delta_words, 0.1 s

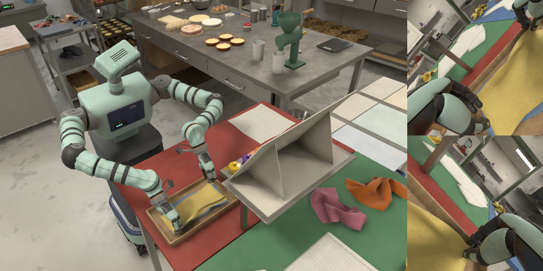R -164 951 653, 15 96 -22, 57 -27 -78, 0, tips 13 32 105, 18 45 106, 4 44 105. L -47 911 861, 0 100 0, -59 1 81, 18, tips 13 -24 105, 18 -54 105, 3 -54 105. Base. Camera 1828, -4 62 78, 100 7 0

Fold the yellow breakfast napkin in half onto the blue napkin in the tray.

R down 4 near 1t500500500i500500499m500500500 L right 0 open 1t500500500i500500500m500501500 B500500500
